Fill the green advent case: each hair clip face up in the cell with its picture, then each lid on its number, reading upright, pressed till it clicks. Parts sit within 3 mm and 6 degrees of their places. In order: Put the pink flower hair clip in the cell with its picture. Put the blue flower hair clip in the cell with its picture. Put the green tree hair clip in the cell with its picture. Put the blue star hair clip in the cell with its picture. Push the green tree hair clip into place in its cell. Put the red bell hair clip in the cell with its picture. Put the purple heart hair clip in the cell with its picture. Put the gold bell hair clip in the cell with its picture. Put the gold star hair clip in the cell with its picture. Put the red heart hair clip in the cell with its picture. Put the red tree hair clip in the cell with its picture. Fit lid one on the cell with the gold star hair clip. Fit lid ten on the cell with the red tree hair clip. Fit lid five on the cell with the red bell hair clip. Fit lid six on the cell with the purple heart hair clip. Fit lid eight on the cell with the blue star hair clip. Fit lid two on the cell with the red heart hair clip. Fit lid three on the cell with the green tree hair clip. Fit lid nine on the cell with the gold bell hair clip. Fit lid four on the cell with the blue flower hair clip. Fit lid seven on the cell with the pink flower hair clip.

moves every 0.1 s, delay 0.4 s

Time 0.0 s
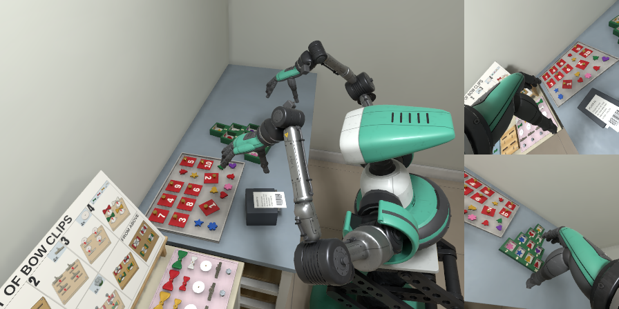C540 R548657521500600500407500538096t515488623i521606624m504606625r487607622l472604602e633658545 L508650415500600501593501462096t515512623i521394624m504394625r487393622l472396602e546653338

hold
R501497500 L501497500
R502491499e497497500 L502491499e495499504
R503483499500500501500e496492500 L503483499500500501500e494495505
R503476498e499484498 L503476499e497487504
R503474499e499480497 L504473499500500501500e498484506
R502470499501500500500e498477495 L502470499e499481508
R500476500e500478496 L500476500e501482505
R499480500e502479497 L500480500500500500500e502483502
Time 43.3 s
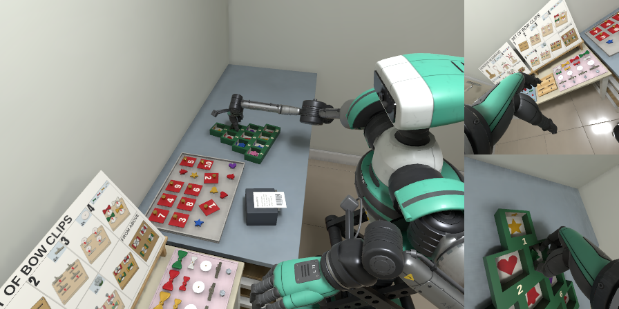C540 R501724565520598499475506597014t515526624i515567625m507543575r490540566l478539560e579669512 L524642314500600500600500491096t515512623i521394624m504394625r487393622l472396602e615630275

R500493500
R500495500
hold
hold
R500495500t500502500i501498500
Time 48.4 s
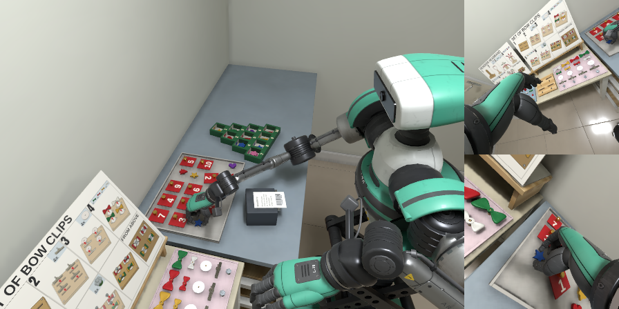C540 R467725420499600499401499512012t515527625i515566626m507543575r490540566l478539560e560684470 L524642314500600500600500491096t515512623i521394624m504394625r487393622l472396602e615630275

Rt500506500i501495500
hold
Rt500507500i501494500
Rt500502499i500498499
Rt500504499i500496499m500500498r500500499l501500499
Rr500501498l501500498
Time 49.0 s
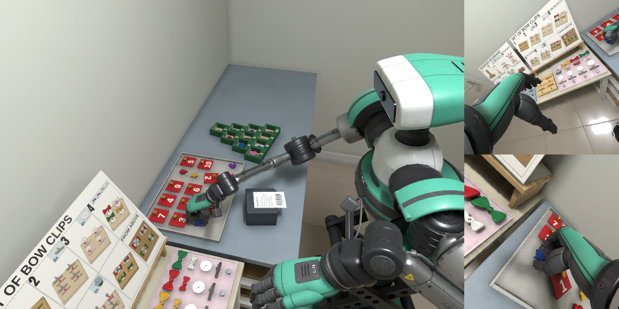C540 R467726420499600499401499512008t515530625i516564626m507543575r490540566l478539560e561684470 L524642314500600500600500491096t515512623i521394624m504394625r487393622l472396602e615630275

Rt500504499i500497499m500500497l500500497
Rr500501498
hold
hold
R500498500
R500497500
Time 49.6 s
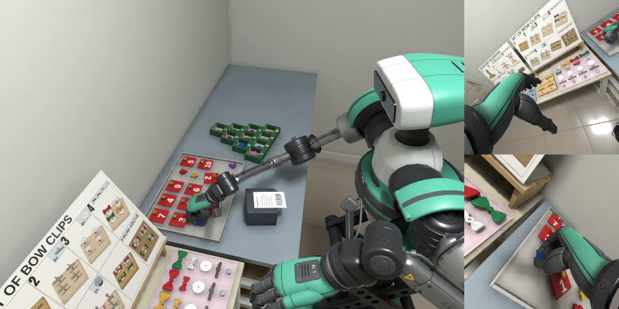C540 R467726420499600499401499512006t515532625i515562626m507543572r490541564l479539557e561684470 L524642314500600500600500491096t515512623i521394624m504394625r487393622l472396602e615630275

R500494500
R500492500e497495503
R500486500
R501480502
R504475508500504500500
R509474518499508499500
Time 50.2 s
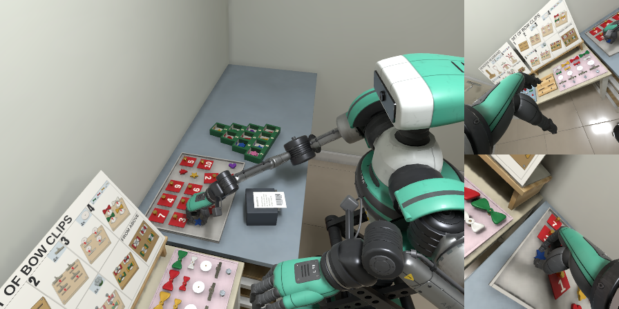C540 R467724420499600499401499512006t515532625i515562625m507543571r490541563l478539557e560684470 L524642314500600500600500491096t515512623i521394624m504394625r487393622l472396602e615630275

R517479531499512499500
R523486543499514499500
R526492549499515499500
R527495550499515499500
R527498550499515499500e525504533
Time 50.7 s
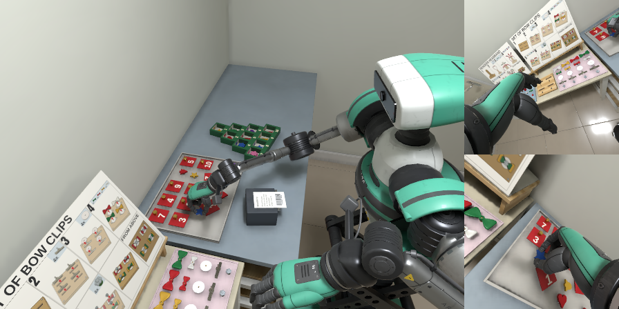C540 R470713425499600498402499519006t515532625i515562625m507543571r490541563l478539557e560681474 L524642313500600500600500491096t515512623i521394624m504394625r487393622l472396602e615629275

R527499550499515500500e526502533
R527500551499516500500e528501531
R528501551498516499500e530499528
R528501551498515499500e531497527
R528500551499515500500e531495526
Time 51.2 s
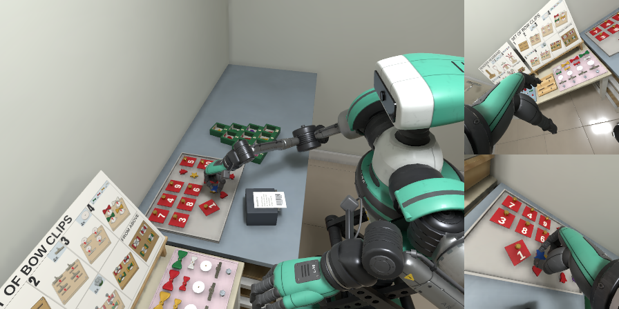C540 R483709450498600496410500544006t515532625i515562625m507543571r490541563l478539557e571685490 L524642314500600500600500491096t515512623i521394624m504394625r487393622l472396602e615630275

R528500550499516500500e531493525
R527500550499516500500
R527500550499515500500
R527500550499515500500
R527499550499515500500
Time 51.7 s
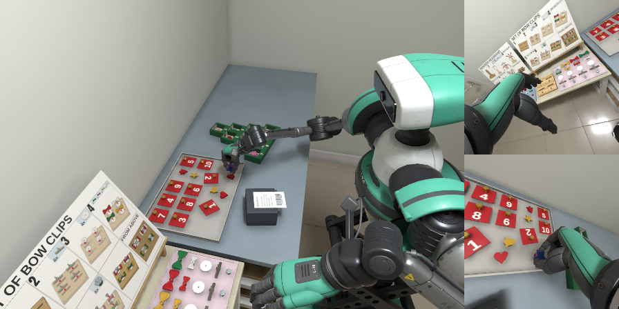C540 R497710476496600494426501567006t515532625i515562625m507543571r490541563l478539557e587684505 L524642314500600500600500491096t515512623i521394624m504394625r487393622l472396602e615630275

R528499550499515500500
R528500550499515500500e531479517
R527501550499515500500
R526503548500515500500
R525505545500514501500
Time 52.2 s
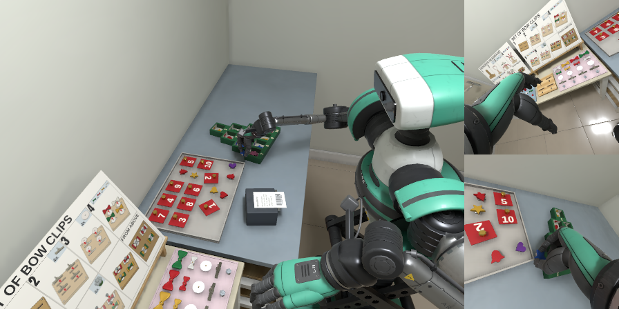C540 R511710502493599492447503585006t515532625i515562625m507543571r490541563l478539557e604678517 L524642314500600500600500491096t515512623i521394624m504394625r487393622l472396602e615630275

R521509537500512500500
R516512528500510500500
R509512515500506500500
R503511505
R500506500
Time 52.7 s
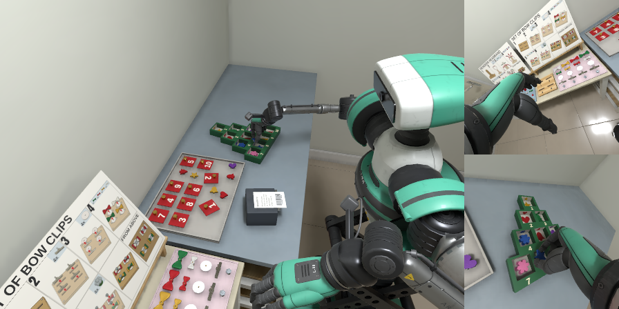C540 R525711527490599492471504595006t515532625i515562625m507543571r490541563l478539557e620670522 L524642314500600500600500491096t515512623i521394624m504394625r487393622l472396602e615630275

hold
hold
R501505500
R502510499
R503513499
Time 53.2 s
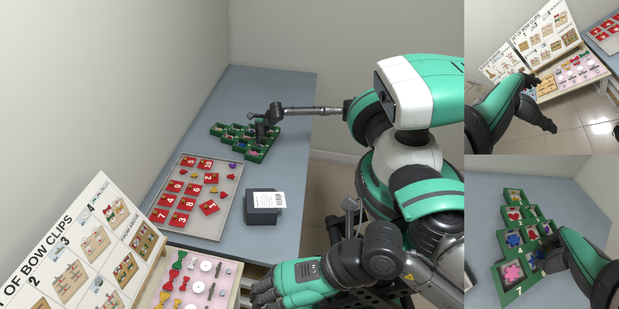C540 R527716533489599493477505597006t515532625i515562625m507543571r490541563l478539557e624672521 L524642314500600500600500491096t515512623i521394624m504394625r487393622l472396602e615630275

R503513499500500499500
R502512500
R500510500e500500500
R500507500e500499500
R500505500
hold
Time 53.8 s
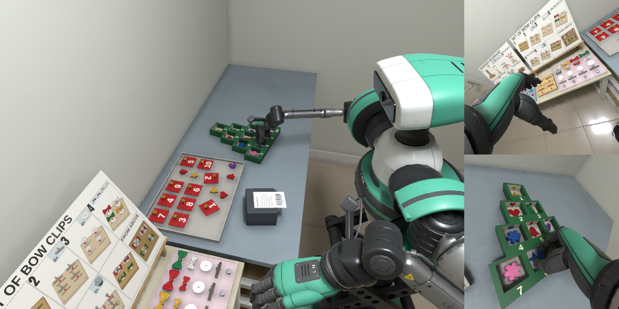C540 R528721532490599493477505597006t515532625i515562625m507543571r490541563l478539557e625673520 L524642314500600500600500491096t515512623i521394624m504394625r487393622l472396602e615630275

R500501500
hold
hold
Rt499502500i500498500m500500499
Rt499500500i500499500m500500499
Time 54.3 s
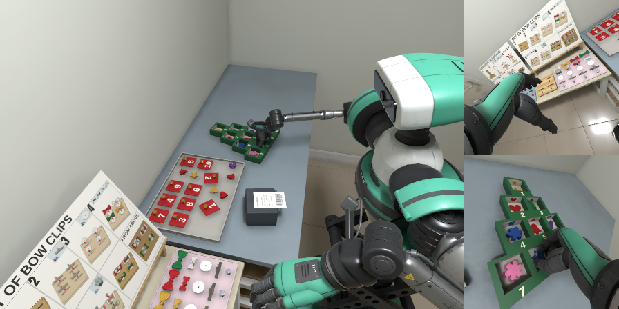C540 R529725532490599493477505597006t515532625i515562625m507543571r490541563l478539557e625674519 L524642314500600500600500491096t515512623i521394624m504394625r487393622l472396602e615630275

Rt500499500i500501500m500500501
Rt501498500i500502500m500500501
Rt501498500i500503500
Rt501498500i500503500
Rt500498500i500501500m500500501r500500501l500500501
hold
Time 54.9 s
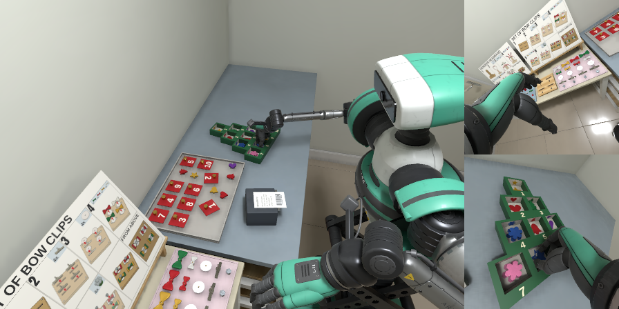C540 R528725532490599493477505597007t515531625i515563626m507543572r490541563l478539557e625674519 L524642314500600500600500491096t515512623i521394624m504394625r487393622l472396602e615630275

Rt500498500
Rt500498500
R500499500t500497500
R500498500
R500496500t500497500i499500500
R500494499
R500493499
R500492500
R500492500
